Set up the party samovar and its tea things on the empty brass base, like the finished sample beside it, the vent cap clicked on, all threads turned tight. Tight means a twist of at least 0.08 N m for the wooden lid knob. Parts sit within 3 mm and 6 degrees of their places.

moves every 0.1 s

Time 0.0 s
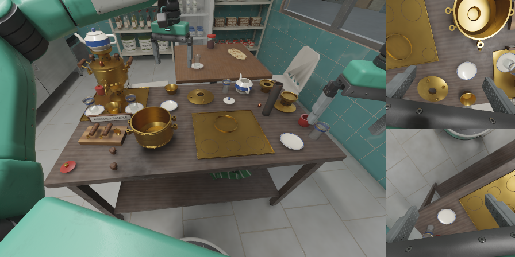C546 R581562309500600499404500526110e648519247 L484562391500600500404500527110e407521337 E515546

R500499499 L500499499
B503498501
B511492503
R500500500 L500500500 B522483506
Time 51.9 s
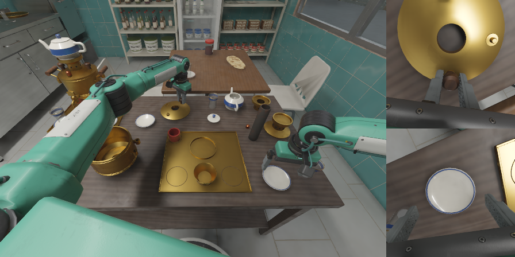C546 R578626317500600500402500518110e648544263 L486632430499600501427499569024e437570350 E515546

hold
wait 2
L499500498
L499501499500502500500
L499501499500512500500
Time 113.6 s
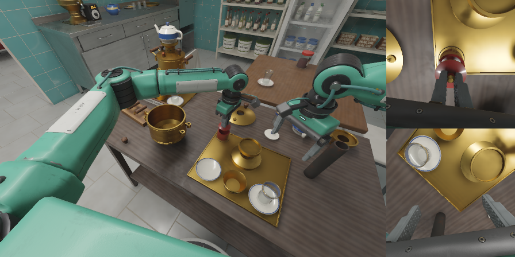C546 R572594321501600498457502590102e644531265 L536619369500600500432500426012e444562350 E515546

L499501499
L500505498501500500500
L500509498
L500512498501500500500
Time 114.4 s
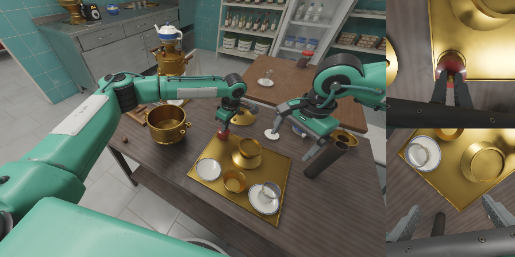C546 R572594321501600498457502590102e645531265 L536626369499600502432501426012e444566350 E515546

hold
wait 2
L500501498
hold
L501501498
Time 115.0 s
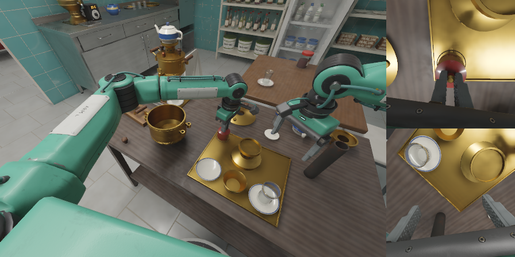C546 R572594322501600498457502590102e645531265 L536626369499600502432501426012e445566350 E515546

hold
hold
hold
L499499499
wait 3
L499499499500500500518
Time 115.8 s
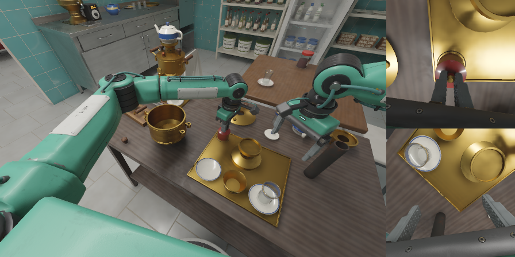C546 R572594321501600498457502590102e644531265 L536626368499600502432501426012e445566350 E515546

hold
hold
hold
L500497500
L500490499
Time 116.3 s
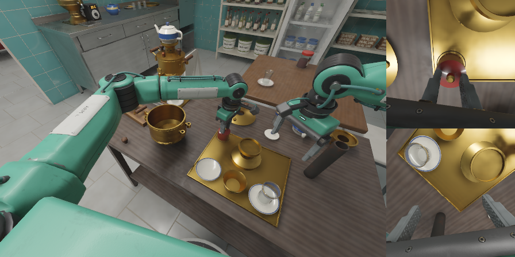C546 R572594321501600498457502590102e644531265 L536625368499600501432500426030e445565350 E515546

L498480500500501500500
L495468503500504500500
R496499501501499500497 L488463509500512500500
R490499505501496500500 L475467521500527500500
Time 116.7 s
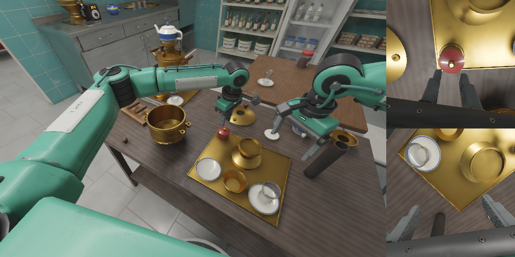C546 R572594322501600499457501590099e644531266 L534613370499600502426501433030e442560351 E515546

R481499511500491500493 L462477532500540500500e472488499
R468499519500485499500 L455490537499546500500e468494498
R458499526500479499491 L452499538499550500500e469499497
R449498532500474500500 L449502536500553500500
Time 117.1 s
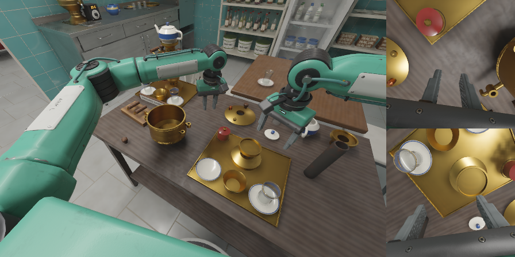C546 R560594330501600499438502579083e635530278 L516608386501600501400501493030e429556350 E515546

R444499535500472500491e454502548 L447502531500554500500
R443498535501472500500e450502545 L445502525500554501500
R443498535501471501490e448504540 L443502520500554501500
R444499535501471501500 L442502514500554501500
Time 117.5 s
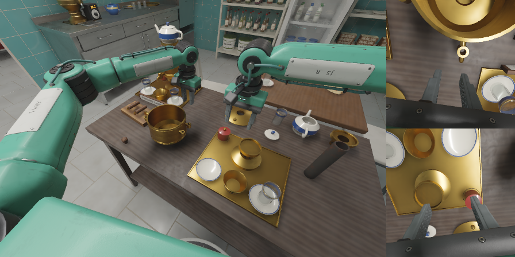C546 R535594346501600499411501545064e614531298 L493609398501600500427501568030e413557347 E515546

R444499536501471500491 L441501510500555501500
R444499536501471500500 L439501504500555501500
R444498536501471501485 L438501499500554501500e458500482
R445499535501471501500 L437501495500554500500e458498479
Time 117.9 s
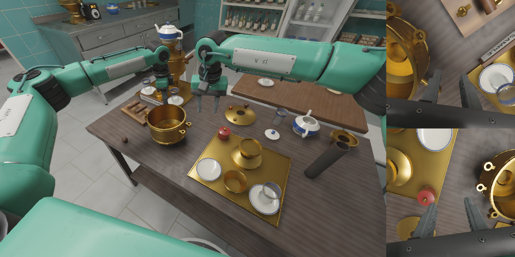C546 R510593362501600500400501502040e588535311 L466610401500600500500500600030e395558339 E515546

R449501533501473500500 L441503493500550500500e461501477
R459508527501479500500 L452510493500541501500
R473514519501485500500 L467516494500529501500
R488516510501492501500 L484516496500516501500
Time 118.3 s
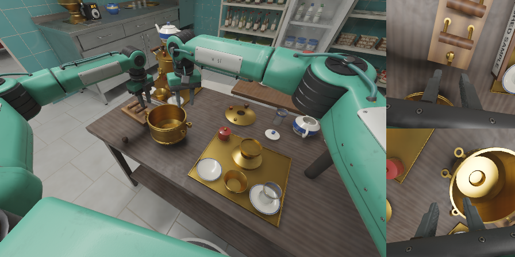C546 R492597374501600500405501470040e565541315 L445615399500600500559500581030e381560330 E515546

R498513503 L495513498
R502506500501500500500 L501506499500501500500
hold
hold
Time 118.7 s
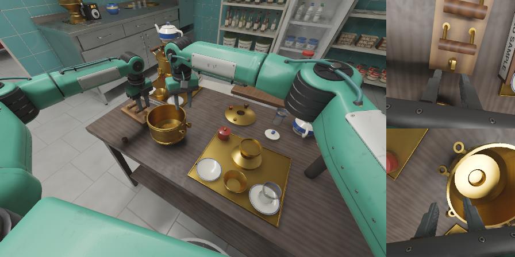C546 R491601375500600500405500467040e563543316 L443619399500600500563500578030e380561329 E515546

hold
R501499499
hold
R502499499 L502498498
R503499498
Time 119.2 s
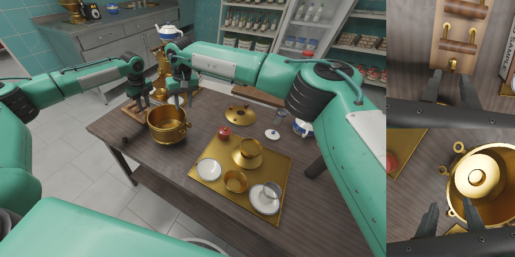C546 R491601375500600500405500468040e563543316 L443619399500600500562500578030e380561329 E515546

L502498498
hold
L501499499
hold
R500501500
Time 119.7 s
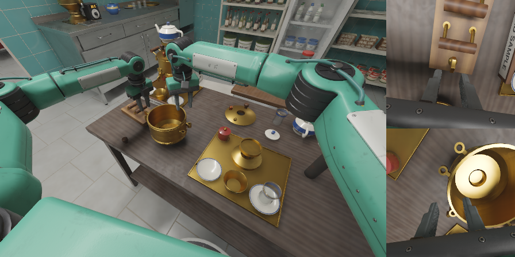C546 R492601375500600500405500468040e564543316 L443619399500600500562500578030e380561329 E515546

R499507502500499500500
R499516503500498500500
R500526502
R500532500
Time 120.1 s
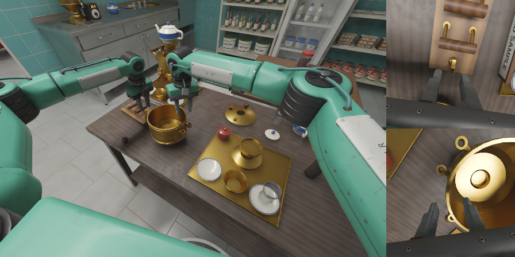C546 R491610377500600500406500466040e562547316 L443619399500600500562500578030e380561329 E515546

R500532499
R500528499
R501520499
R501511499
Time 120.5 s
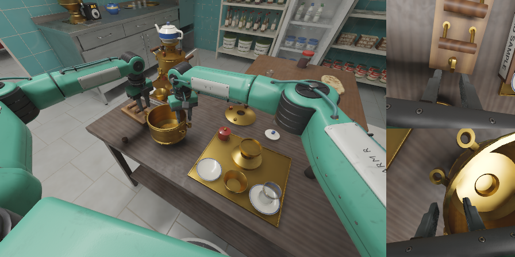C546 R491621377500600500406500466040e562554317 L443619398500600500562500578030e380561329 E515546

R501504499
hold
hold
R500499499500500500460
hold
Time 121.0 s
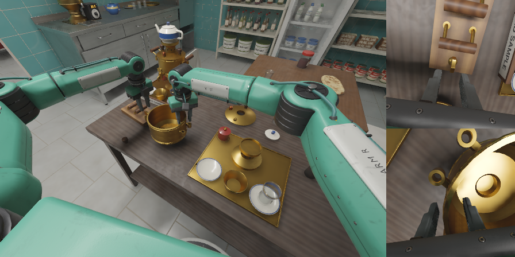C546 R491622377500600500406500466032e562555317 L443619398500600500562500578030e380561329 E515546

hold
R501498498
hold
hold
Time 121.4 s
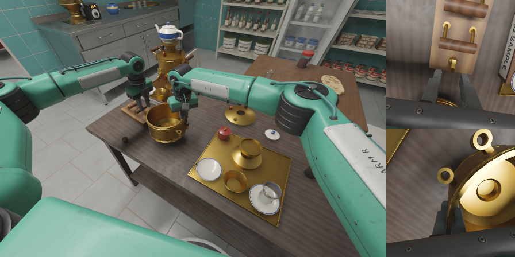C546 R491622377500600500406500466003e562555317 L443619399500600500562500578030e380561329 E515546

hold
hold
hold
R501494499 L500494495501501500500
R501489499 L498487491
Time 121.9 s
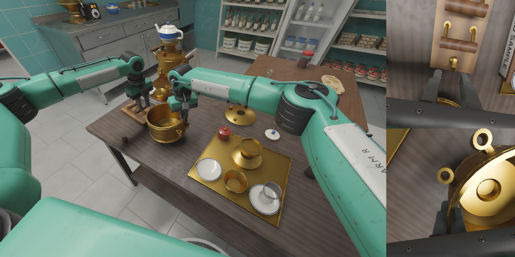C546 R491622376501600500406501466003e562554317 L443617397500600500563500578030e379561328 E515546

R501480498500502500500 L496476483500502500500
R501471496500504503500 L495467476500504500500
R504466493500510505500 L495458469500505500500e485486486
R509462490500518504500 L494454466500506501500e484485485
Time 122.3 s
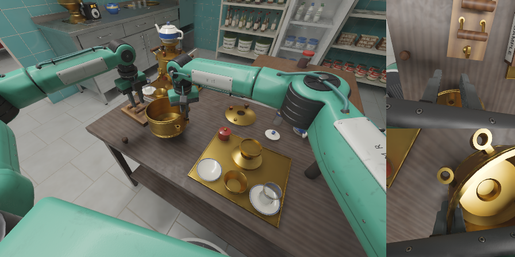C547 R493612375503600501403503477003e563549316 L441603386500600500568500574030e373557323 E515546

R513468487500525503500 L494457469500505500500e486488486
R514479485500529504500 L495467475500504500500e490491489
R515487484500531504500e524494497 L497484484
R516486485500531504500e524490496 L499497492
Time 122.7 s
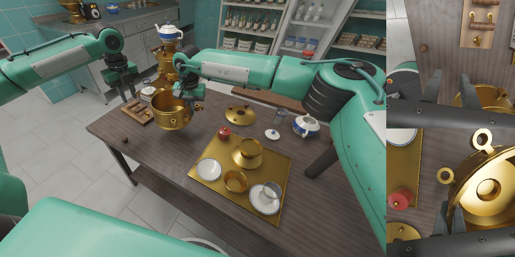C546 R499605369503600500403503523003e572542315 L438592378500600501571499570030e368552318 E515546

R516486485501531504500e525489495 L500501497499501500500
R516488484501531503500e524490494
R515488484501531503500e523492494 L501498498
R515487485502531503500e523490493
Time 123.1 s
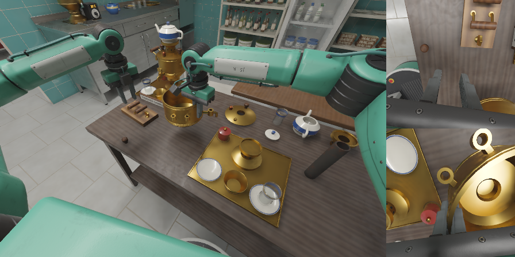C546 R506601362503600498425504566003e581537312 L438592378500600500572500570030e368553318 E515546

R515487485503531503500e523489492
R516488485503531503500e522489492
R516488485503531502500e522489491
R516488485503531502500e521488490
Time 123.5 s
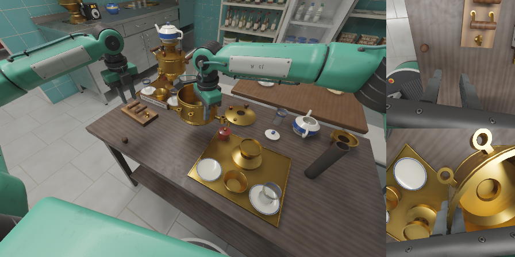C546 R513599356502600497465504593003e590532309 L438592378500600500572500570030e368553318 E515546

R515487485504531502500e519487490
R516487485504532501500e519486489
R516488485504531500500e517486489
R517488486504531500500e516486488
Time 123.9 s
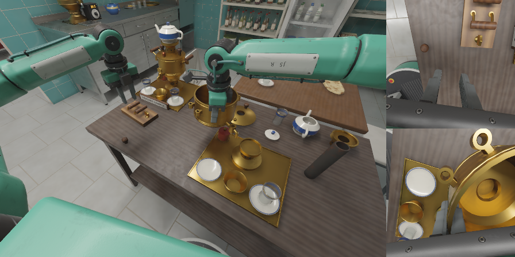C546 R520595349501600497513503599003e598527305 L438592378500600500572500570030e368553318 E515546

R516488485503531500500e516485487
R516487485503531500500e514484487
R517487485504532499500e513483486
R517488486504531498500e512483486
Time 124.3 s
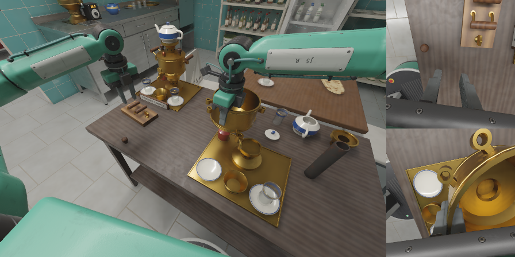C546 R527592343499600497559503581003e606521299 L438592378500600500572500570030e367553318 E515546

R517488486503531498500e510483486
R517488485503531498500e510483485
R517490485503530497500e508483485
R516493486502527497500e506485487
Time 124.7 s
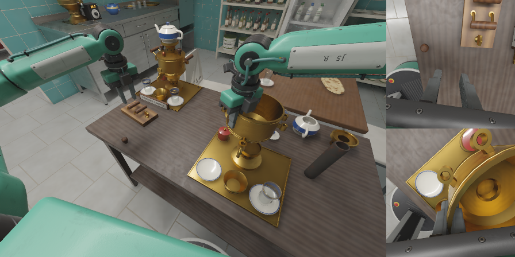C546 R534590337498600498590503544003e612515292 L438592378500600500572500570030e367553318 E515546

R512501490501521497500e503491493
R507507494501512497500e499496499
R504508497501505496500e496499502
R503504498502502495500e494499503
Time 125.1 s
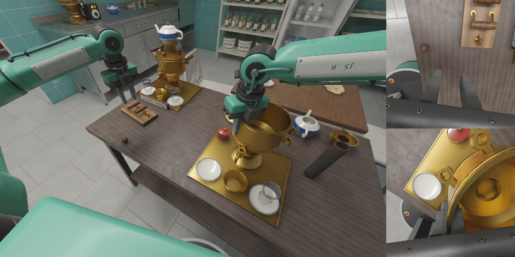C546 R536594335498600499596503528003e615514289 L438592378500600500572500570030e367553318 E515546

R502499498e494498503
Re494496502
R501495499501500496500
R501495499501500495500
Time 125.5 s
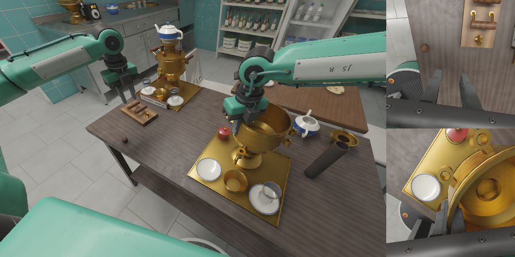C546 R536595335499600500596501528003e614515290 L438592378500600500572500570030e367553318 E515546

hold
hold
hold
hold
L500498498
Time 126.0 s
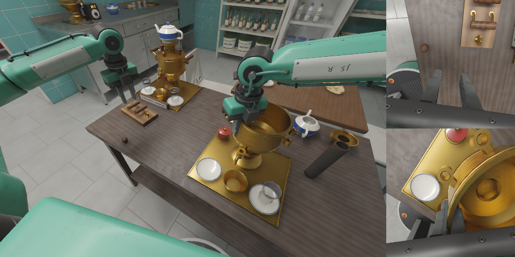C546 R536595335500600500596500528003e614514290 L438592378500600500572500570030e367553318 E515546

hold
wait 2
R502500498501499496500e498500502
R502505497500499496500e497502504
R502509497e496502505
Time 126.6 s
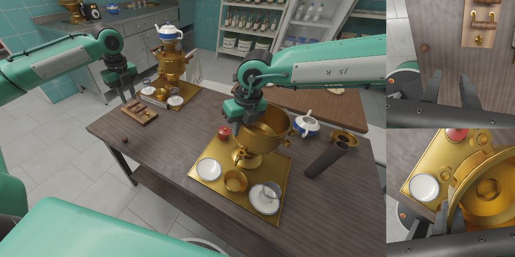C546 R536597334500600499596500529003e614516291 L438592378500600500572500570030e367553318 E515546

R501511497500500495500e495502506
R501509497e493501506
R501505498e495500504 L500499498
Re498501501
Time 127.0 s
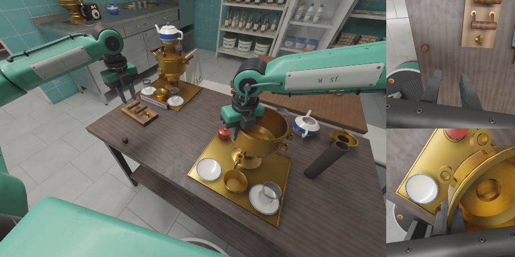C546 R536601334503600500596497529003e613517293 L438592378500600500572500570030e368553318 E515546

Re500501501
R503504499499500499500e500501501
Re500501500
Re500501500
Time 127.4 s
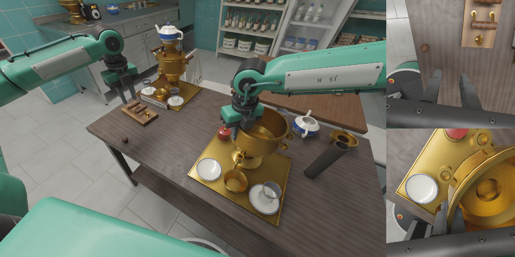C546 R536601334503600499596497529003e613517293 L438592378500600500572500570030e368553318 E515546

Re500501501
Re500501501
Re500501500
R502502498e501499500
R503499498500498499500e501499499
R504497495500495499500e505499497
R504496493500492499500e506500497
